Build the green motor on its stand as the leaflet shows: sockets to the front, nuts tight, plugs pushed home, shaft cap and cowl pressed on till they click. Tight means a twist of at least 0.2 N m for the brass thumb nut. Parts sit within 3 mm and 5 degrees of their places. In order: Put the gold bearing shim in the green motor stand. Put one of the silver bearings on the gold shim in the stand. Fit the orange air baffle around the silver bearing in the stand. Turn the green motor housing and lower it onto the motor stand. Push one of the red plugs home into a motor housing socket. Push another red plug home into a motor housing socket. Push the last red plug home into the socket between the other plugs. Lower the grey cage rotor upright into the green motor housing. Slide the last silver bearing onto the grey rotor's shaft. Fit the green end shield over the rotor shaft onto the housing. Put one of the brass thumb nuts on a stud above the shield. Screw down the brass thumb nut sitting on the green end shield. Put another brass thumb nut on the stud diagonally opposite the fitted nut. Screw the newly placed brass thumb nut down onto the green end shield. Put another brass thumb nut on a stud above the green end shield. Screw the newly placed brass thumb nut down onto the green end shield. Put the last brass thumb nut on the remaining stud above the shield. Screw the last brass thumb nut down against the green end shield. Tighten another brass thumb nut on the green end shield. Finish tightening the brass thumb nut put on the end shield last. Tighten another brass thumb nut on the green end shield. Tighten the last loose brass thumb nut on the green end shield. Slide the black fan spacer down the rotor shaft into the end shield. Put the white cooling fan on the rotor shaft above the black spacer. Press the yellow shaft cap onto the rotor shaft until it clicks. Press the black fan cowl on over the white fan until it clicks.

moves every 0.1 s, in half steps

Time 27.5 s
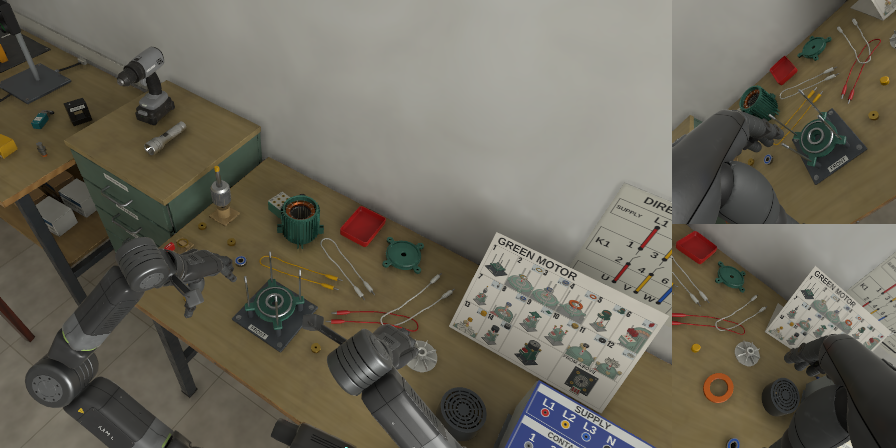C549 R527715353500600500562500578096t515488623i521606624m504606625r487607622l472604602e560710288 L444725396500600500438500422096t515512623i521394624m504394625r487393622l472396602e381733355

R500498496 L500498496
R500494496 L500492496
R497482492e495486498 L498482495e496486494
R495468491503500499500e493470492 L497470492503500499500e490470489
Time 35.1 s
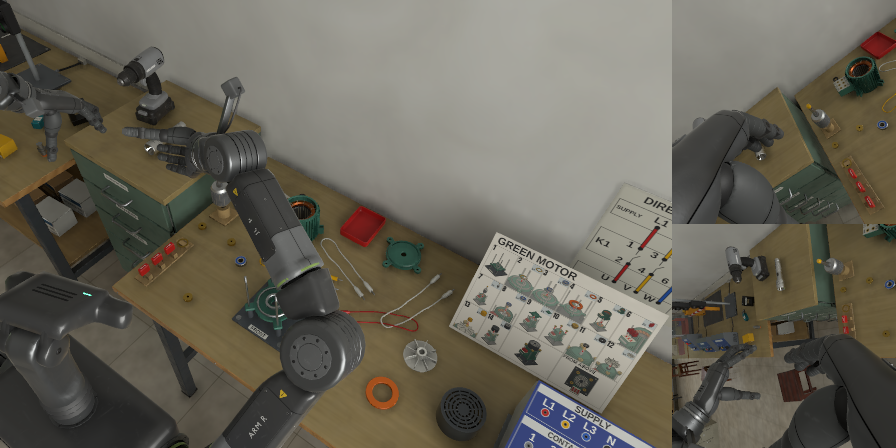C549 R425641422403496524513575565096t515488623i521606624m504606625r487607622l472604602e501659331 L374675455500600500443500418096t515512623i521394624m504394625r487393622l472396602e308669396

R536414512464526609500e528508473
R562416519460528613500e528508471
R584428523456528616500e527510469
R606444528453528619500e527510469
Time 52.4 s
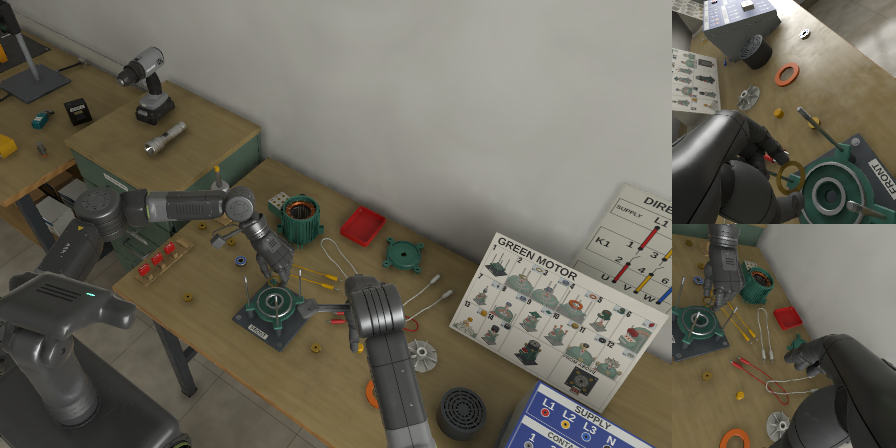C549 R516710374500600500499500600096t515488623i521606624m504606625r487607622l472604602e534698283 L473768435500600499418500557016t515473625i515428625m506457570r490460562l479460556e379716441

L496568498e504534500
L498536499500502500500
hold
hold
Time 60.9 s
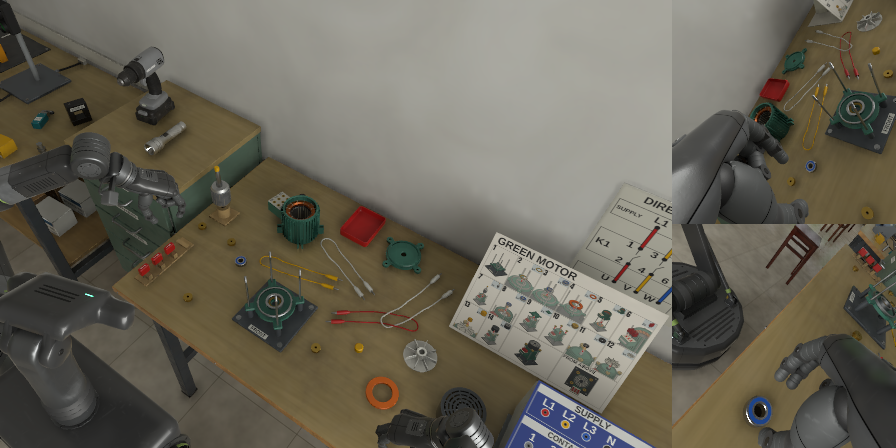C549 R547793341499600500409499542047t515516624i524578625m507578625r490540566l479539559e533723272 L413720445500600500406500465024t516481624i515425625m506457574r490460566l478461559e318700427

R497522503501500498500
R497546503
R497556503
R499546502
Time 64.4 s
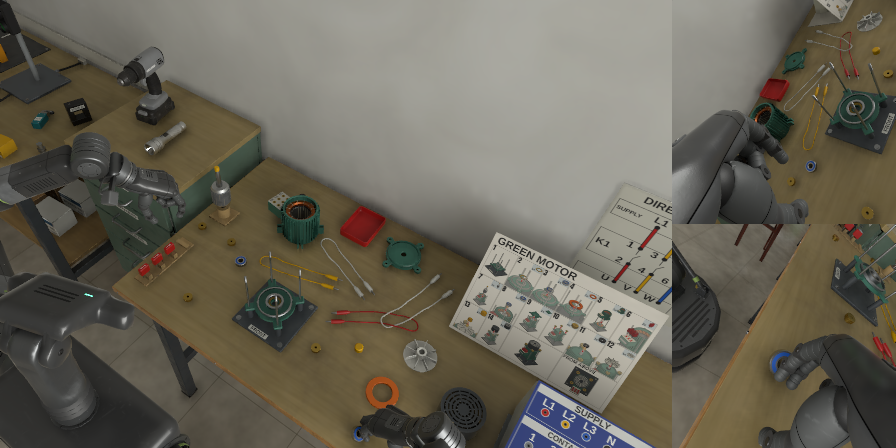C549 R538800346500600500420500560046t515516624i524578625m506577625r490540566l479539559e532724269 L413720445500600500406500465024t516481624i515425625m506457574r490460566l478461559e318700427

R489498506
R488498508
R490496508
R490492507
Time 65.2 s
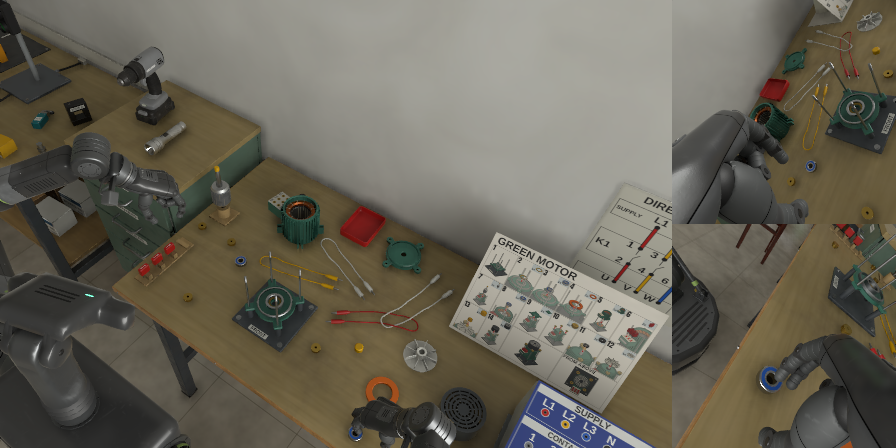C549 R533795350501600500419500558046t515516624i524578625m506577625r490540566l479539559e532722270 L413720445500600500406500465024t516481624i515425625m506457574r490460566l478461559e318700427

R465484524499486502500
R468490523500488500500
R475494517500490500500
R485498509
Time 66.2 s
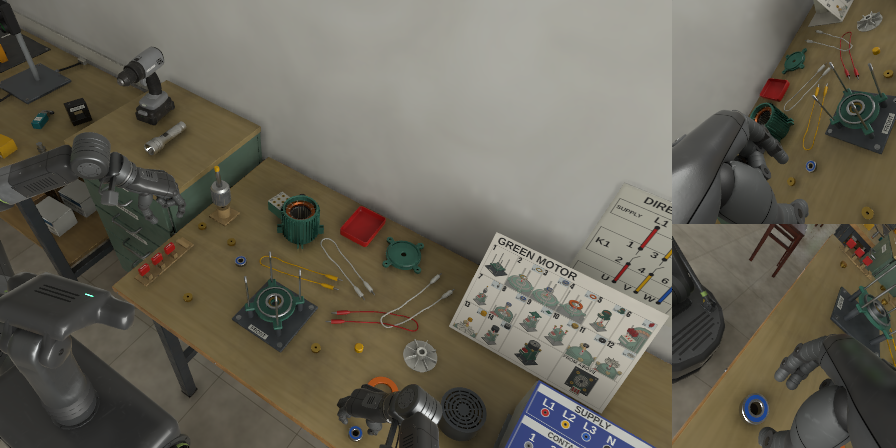C549 R526793355500600500414500550046t515516624i524578625m506577625r490540566l479539559e534723274 L413720445500600500406500465024t516481624i515425625m506457574r490460566l478461559e318700427

R494546495
R494556495501498503500
R499546497
R500528500
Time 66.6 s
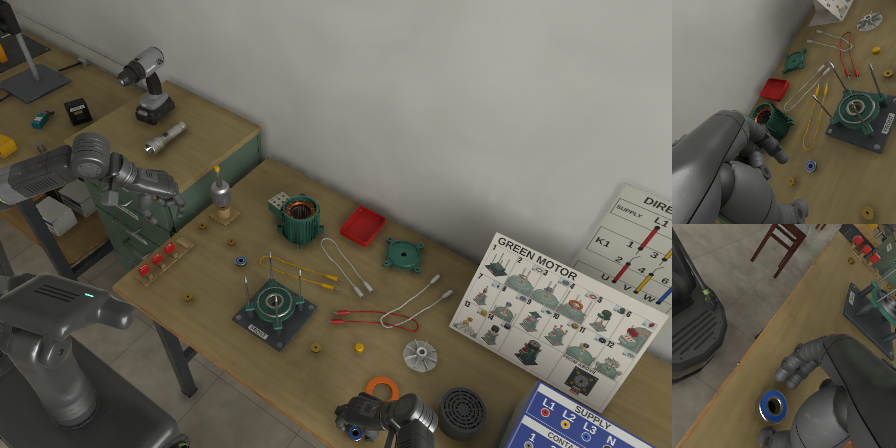C549 R525803354498600501413498549046t515516624i524578625m506577625r490540566l479539559e534726276 L413720445500600500406500465024t516481624i515425625m506457574r490460566l478461559e318700427

hold
Rt499500500
hold
hold
R499504497
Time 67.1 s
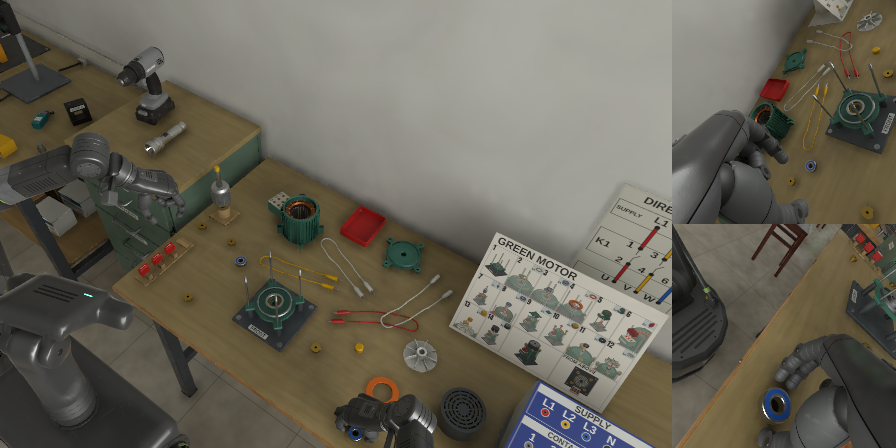C549 R525804354499600500413499549047t515515624i524578625m506577625r490540566l479539559e534726276 L413720445500600500406500465024t516481624i515425625m506457574r490460566l478461559e318700427

R498504495
hold
hold
hold
Rt501505500i500495500m500495500
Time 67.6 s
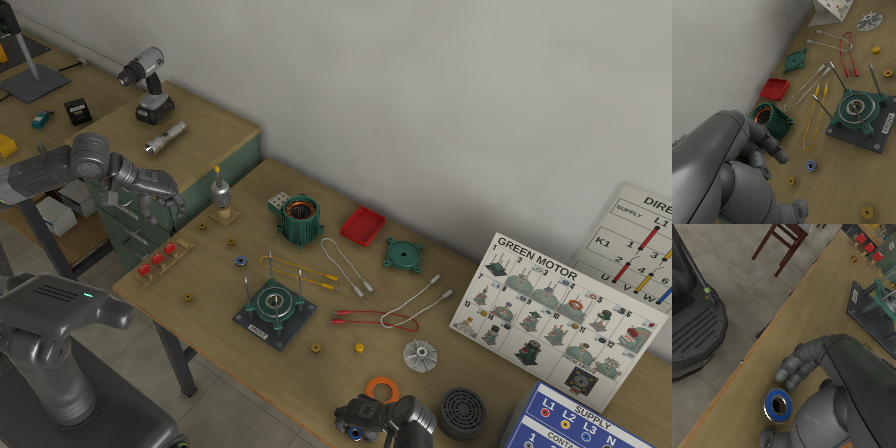C549 R525804354499600501413499549047t514516624i524577625m506577625r490540566l479539559e534726276 L413720445500600500406500465024t516481624i515425625m506457574r490460566l478461559e318700427

hold
Ri500495500m500495500
Rt501505500i500495500m500495500
Ri500495500m500495500
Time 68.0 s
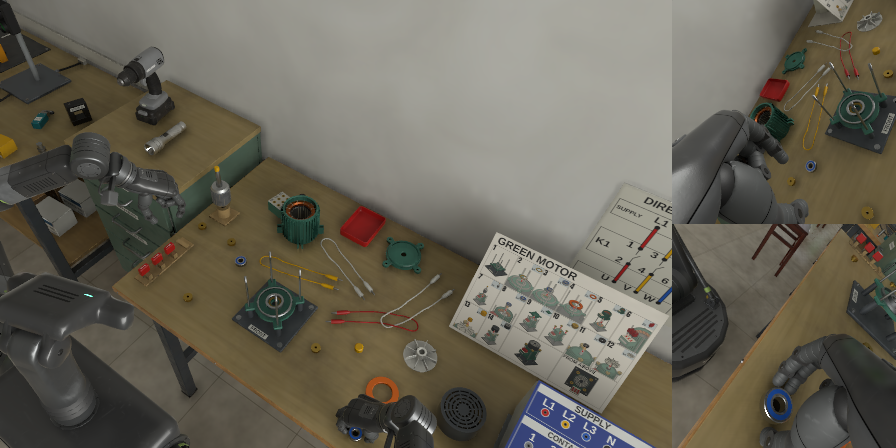C549 R525804354499600501413499549039t514517624i524570625m506570625r490540566l479539559e534726276 L413720445500600500406500465024t516481624i515425625m506457574r490460566l478461559e318700427

Rt501505500i500495500m500495500
Rt501506500i500495500m500495500
Ri500495500m500495500
Rt501507500i500495500m500495500
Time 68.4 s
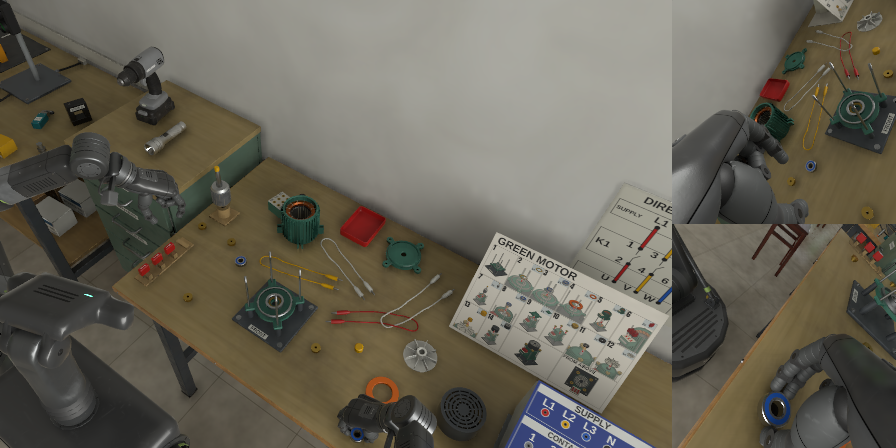C549 R525804354499600501413499549032t514517625i524564625m506564625r490540566l479539559e534726276 L413720445500600500406500465024t516481624i515425625m506457574r490460566l478461559e318700427

Ri500495500m500495500
Rt501503500i500494500m500495500
Rt501506499i500499499m500499499r500500499
Rt501511498i499498498m500498498r500500497l500500498
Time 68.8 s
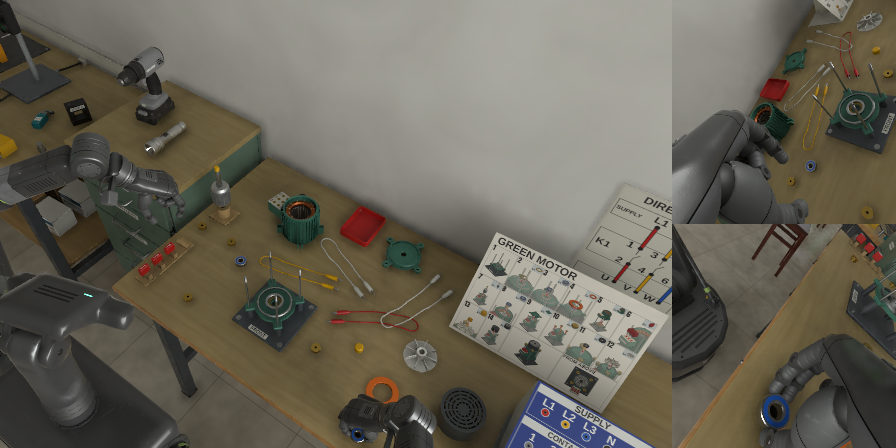C549 R525804354499600501413499549030t514516625i524562625m507562625r490540566l479539559e534726276 L413720445500600500406500465024t516481624i515425625m506457574r490460566l478461559e318700427

Ri499499499
Rt501512498i499497499m500497499r500500497l501500497
Rt502511499r500500497
Rr500500497l501501498
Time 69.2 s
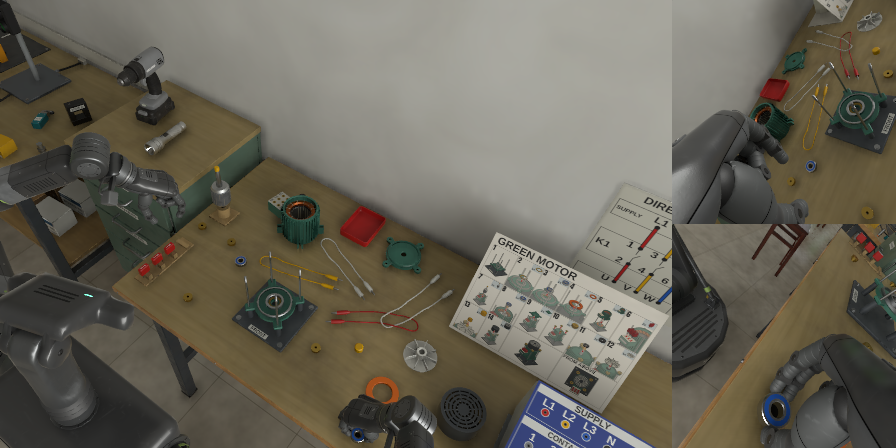C549 R525804353499600501413499549029t514518624i524562625m507562625r490540562l479539556e534726275 L413720445500600500406500465024t516481624i515425625m506457574r490460566l478461559e318700427

Rr500500497l500500498
hold
R498490499r500501498l500500498
R498464499
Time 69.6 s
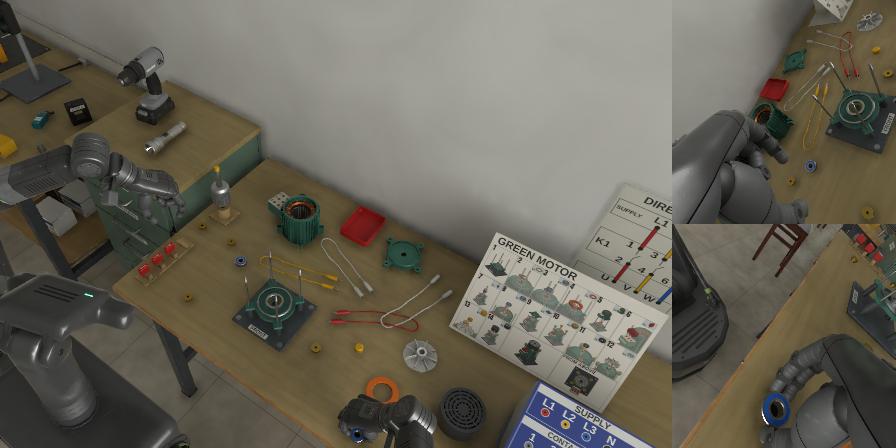C549 R525803353499600500413499549029t515519625i524563625m507563625r490540559l479540554e534726275 L413720445500600500406500465024t516481624i515425625m506457574r490460566l478461559e318700427

R493434510502502501500
R481416528t500510498r499501499l500501499e503476503
R468418547500502500500
R460426565
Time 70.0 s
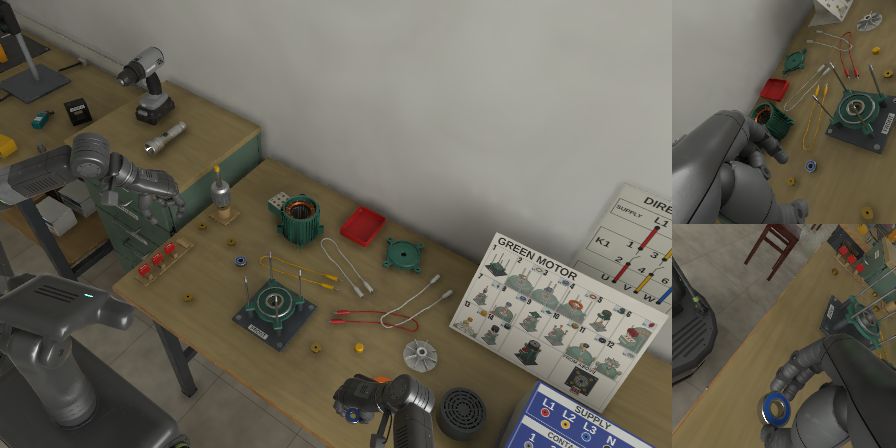C549 R520787360499600501414499551028t514519624i524563625m507563625r490541558l478541553e534722276 L413720445500600500406500465024t516481624i515425625m506457574r490460566l478461559e318700427

R454438573499502502500t500509499i500495499m499495498r500501499
R451440579
R448444580500502500500
R448446580500504500500e507480576
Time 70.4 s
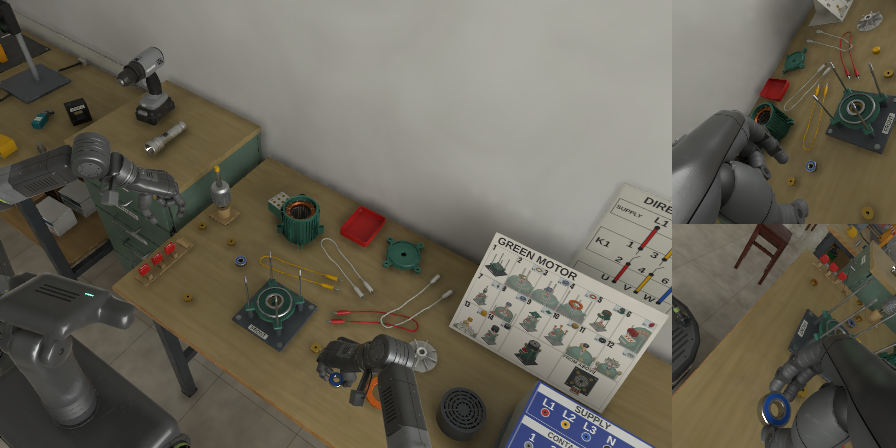C549 R510775377499600500414499552028t514519624i524562625m506562625r490542558l478541552e537720289 L413720445500600500406500465024t516481624i515425625m506457574r490460566l478461559e318700427

R449450578e504476574
R449448578502502501500e499476579
R448450580502502501500
R448448580
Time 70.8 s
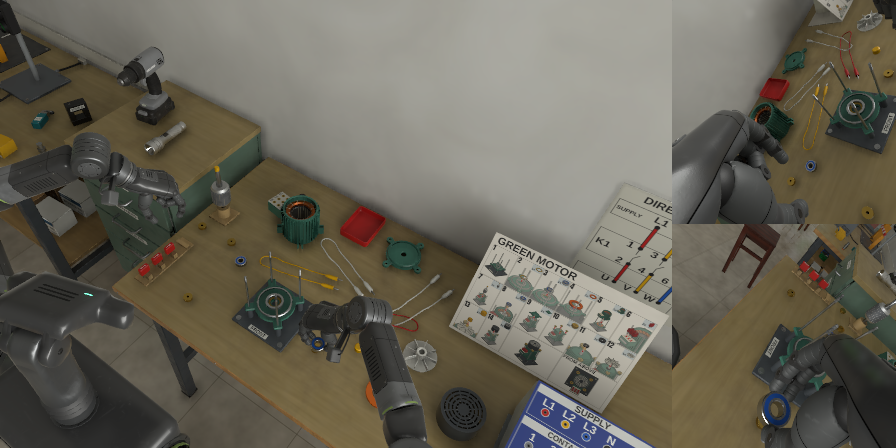C549 R499765394498600500415498553028t514519625i524562625m506562625r490542558l478541552e537715306 L413720445500600500406500465024t516481624i515425625m506457574r490460566l478461559e318700427

R449448578501504498500
R448446580e480470583
R447448577e474466581
R447448577502502501500
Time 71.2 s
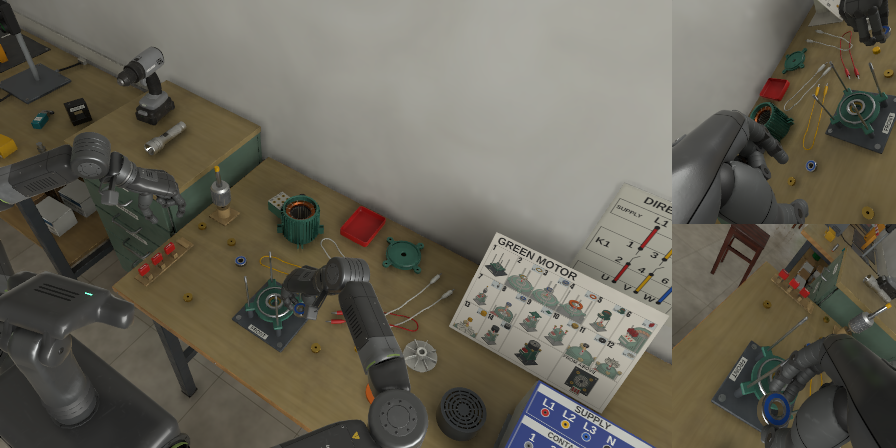C549 R488754411499600500416499555028t514519625i524562625m506562625r490542558l478541552e532710323 L413720445500600500406500465024t516481624i515425625m506457574r490460566l478461559e318700427

R448450580502504501500
R448456580
R448470582e450478581
R445490583502502501500
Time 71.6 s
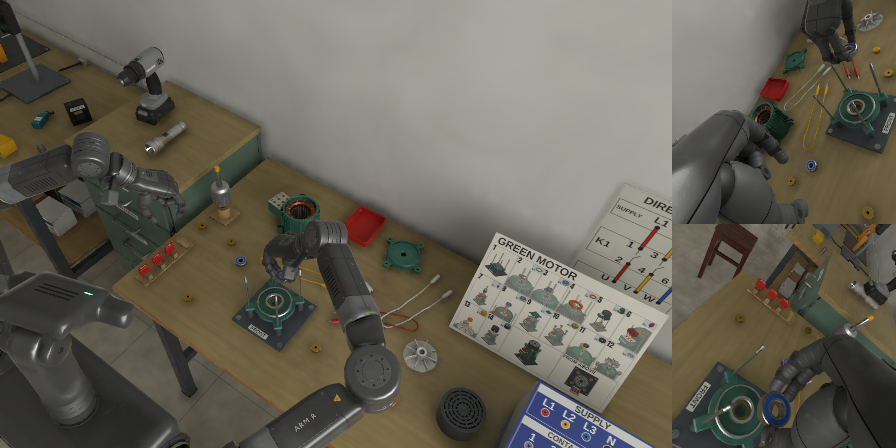C549 R477747428498600501417498556028t514519625i524562625m506562625r490542558l478541552e523705341 L413720445500600500406500465024t516481624i515425625m506457574r490460566l478461559e318700427

R456524568
R473566540500502500500
R492594514
R500604500503502499500e503550503
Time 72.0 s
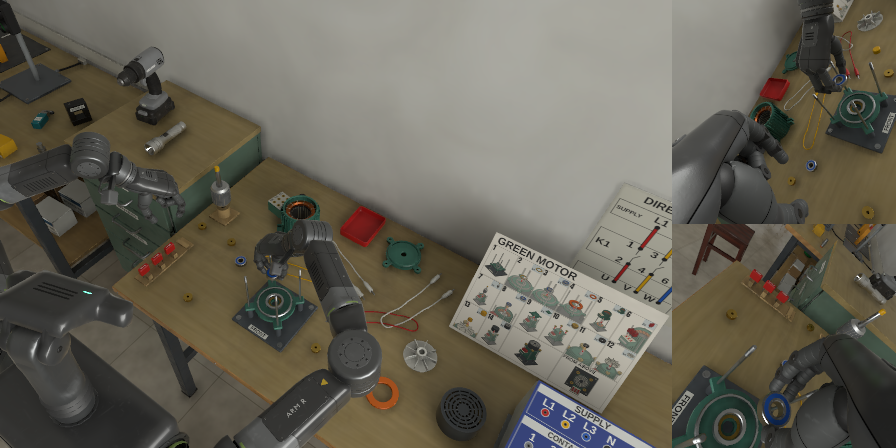C549 R472761436498600500418498557028t514519625i524562625m506562625r490542558l478541552e517711351 L413720445500600500406500465024t516481624i515425625m506457574r490460566l478461559e318700427

R502592496e503542499
R500574496e500538500
R497544497e498526504
R499522497
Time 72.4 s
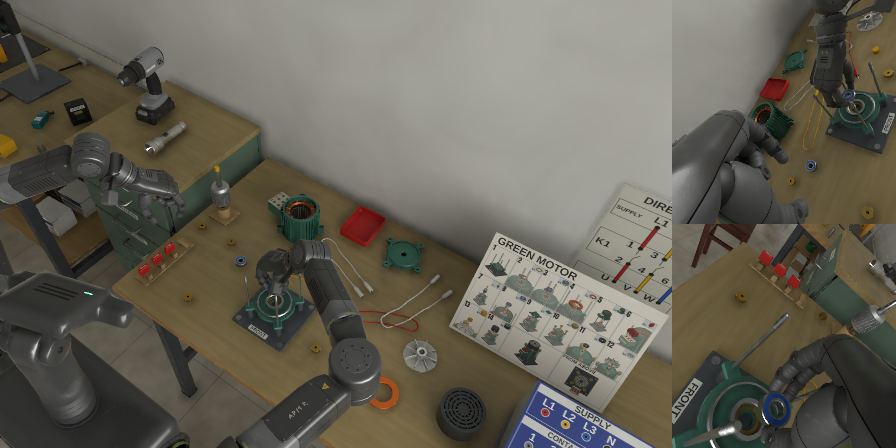C549 R472775436498600501418498557028t514519625i524562625m506562625r490542558l478541552e517719351 L413720445500600500406500465024t516481624i515425625m506457574r490460566l478461559e318700426

hold
hold
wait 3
R502496495t502510499i498495499m500496499
hold
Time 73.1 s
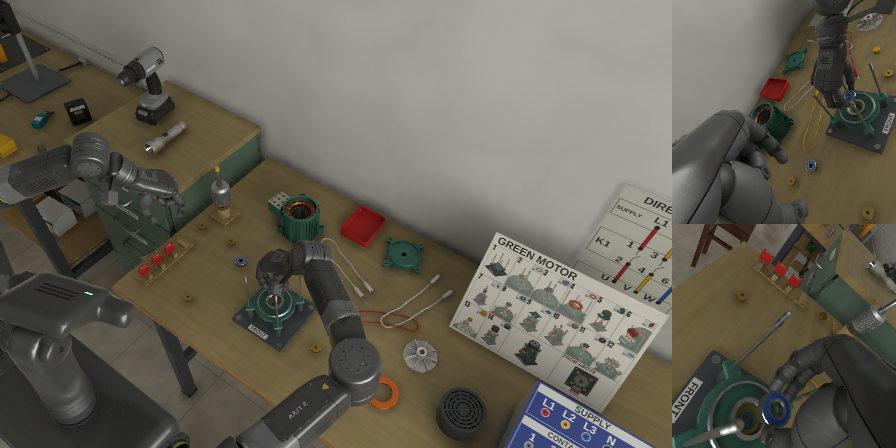C549 R472776436498600501418498557028t514519625i524563625m506563625r490542558l478541552e517719351 L413720445500600500406500465024t516481624i515425625m506457574r490460566l478461559e318700427

hold
hold
R499514497
R497530497
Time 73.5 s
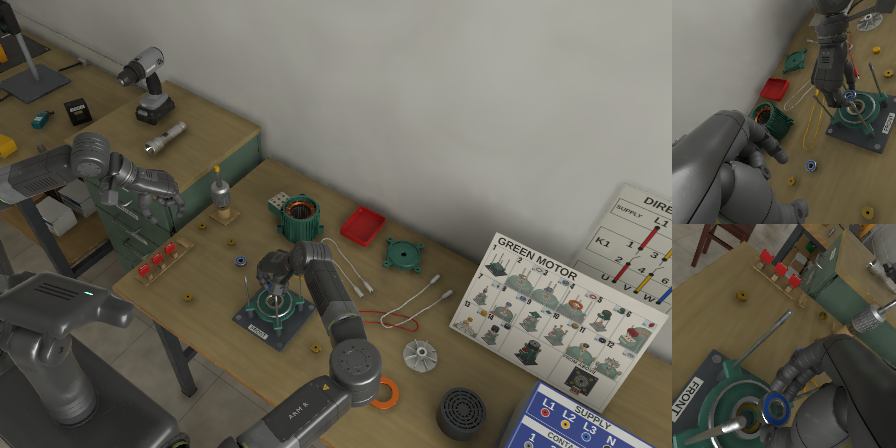C549 R472776436498600501418498557028t515519625i523563626m506563626r490542558l478541552e517720350 L413720445500600500406500465024t516481624i515425625m506457574r490460566l478461559e318700427

R497542497498500499500
R499540497
R499536497t500509498
R500528496
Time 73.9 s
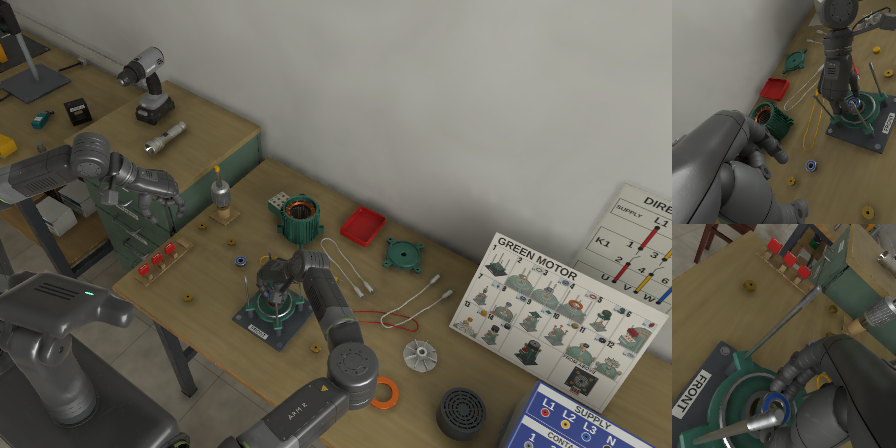C549 R471785436499600500418499557028t515519625i523563626m506563626r490542558l478541552e516725351 L413720445500600500406500465024t516481624i515425625m506457574r490460566l478461559e318700427

R502514496
hold
R501498498
hold
Rt500507499i500496499m500497499
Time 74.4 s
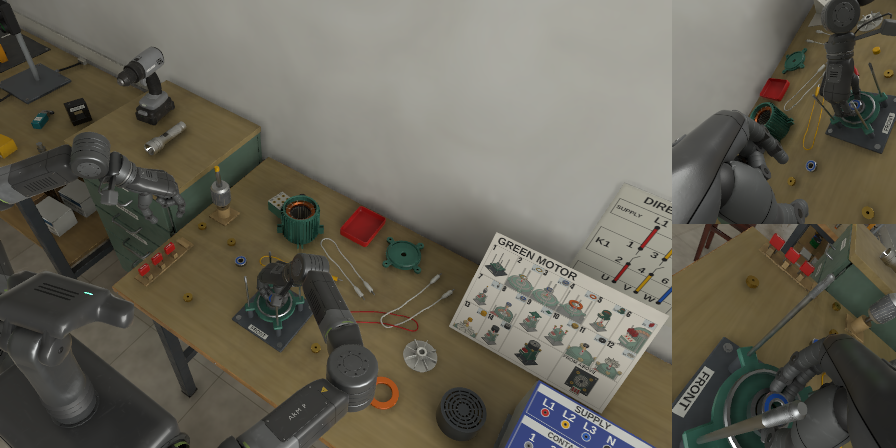C549 R471787436499600500418499557028t514519624i523563626m506563626r490542558l478541552e516726351 L413720445500600500406500465024t516481624i515425625m506457574r490460566l478461559e318700427

Rt500502500i500499500m500499500
Rt500499500i500501500m500501500
Rt500499500i500502500m500502500
Rt500499500i500503500m500503500
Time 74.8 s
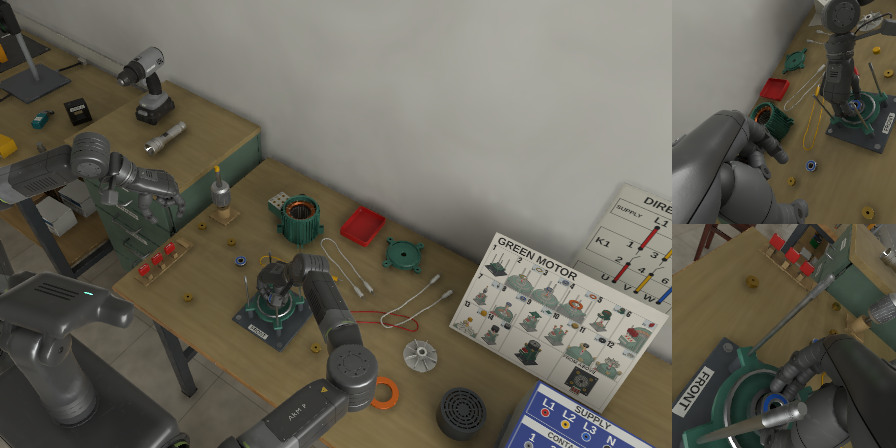C549 R471787436499600500418499557032t514517624i524564626m506564626r490542558l478541552e516726351 L413720445500600500406500465024t516481624i515425625m506457574r490460566l478461559e318700427

Rt500498500i500503500m500503500
Rt501495500i500507500m500508500r500500501l500500501
Rt501496500i500510500m500513500r500500503l500500503
Rt501500500m500509500r500499504l500499503
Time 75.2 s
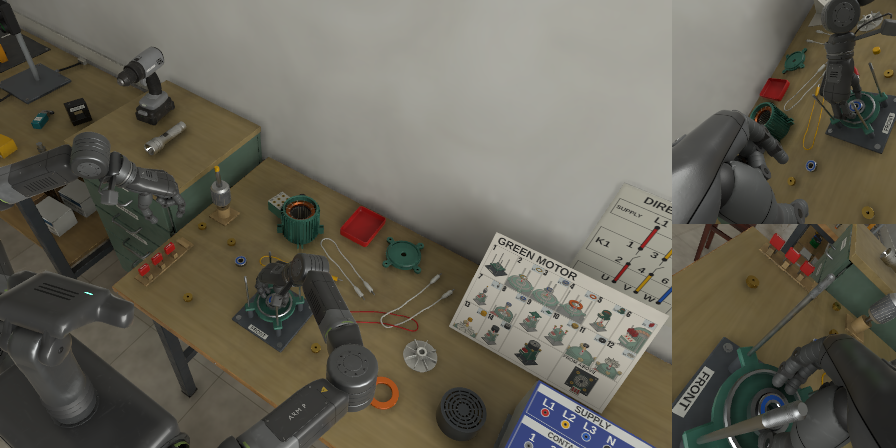C549 R471787436499600500418499557045t514513624i524573626m506574626r490542560l478541554e516726351 L413720445500600500406500465024t516481624i515425625m506457574r490460566l478461559e318700427

Rt501503500r500500504l500500503
Rt500505500r500500503l500500502
Rt500503500m500499500r500500502l500500502
Rt500502500r500500502
Rl500500501
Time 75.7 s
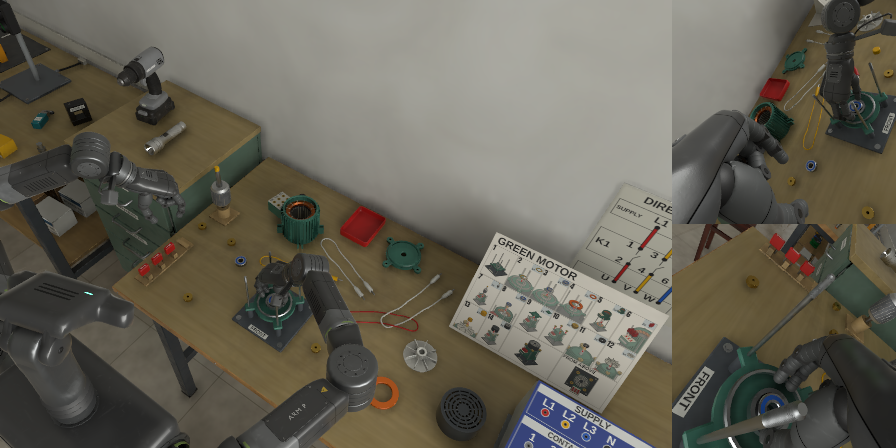C549 R471787436499600500418499557042t515518624i524576626m506575626r490542564l478540558e516726351 L413720445500600500406500465024t516481624i515425625m506457574r490460566l478461559e318700427

Rr500500502l501500501
R501494498t500498500i500502500m500502500r500499501
R501470498t500492500i500508500m500508500r500499501e502478501
R501440498t500487500i500513500m500513500l500499501e504462500
R502412496t500483500i500516500m500517500r500499501e506450496
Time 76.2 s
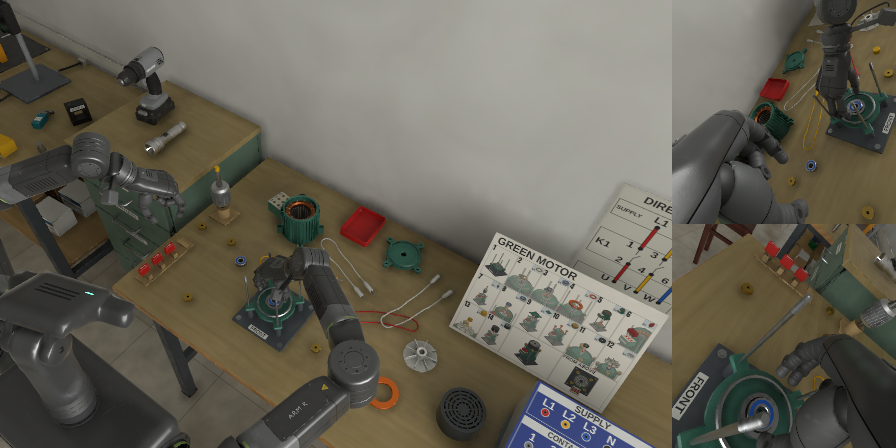C549 R472780436499600500418499557061t515509625i524586626m506585626r490541566l478540559e517722351 L413720445500600500406500465024t516481624i515425625m506457574r490460566l478461559e318700427

R500396496t500482500i500517500m500518500e503448497
R499386497t500486500i500512500m500514500e499442497
R502390495i500507499m500508499e497444497
R519400482e508450482
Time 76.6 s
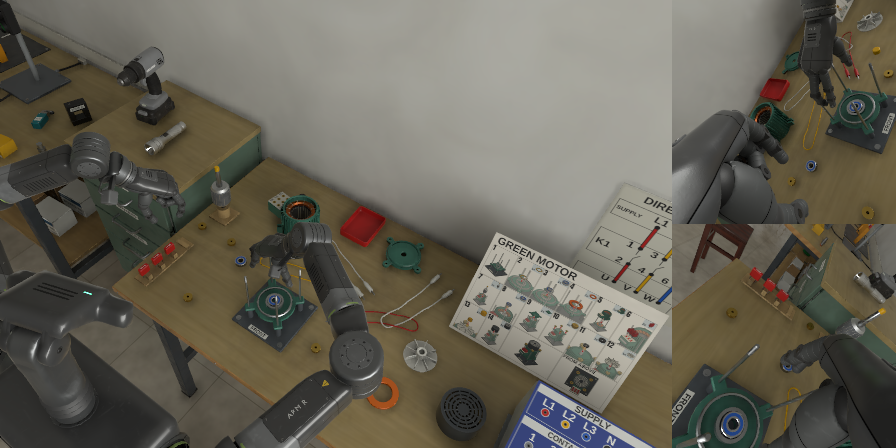C549 R472757435499600501418499557093t515492624i524600626m506602625r490540566l478539559e517710350 L413720445500600500406500465024t516481624i515425625m506457574r490460566l478461559e318699426

R540422465500502500500
R563454447500504500500
R580480435500504500500
R588502428499504502500e545506424
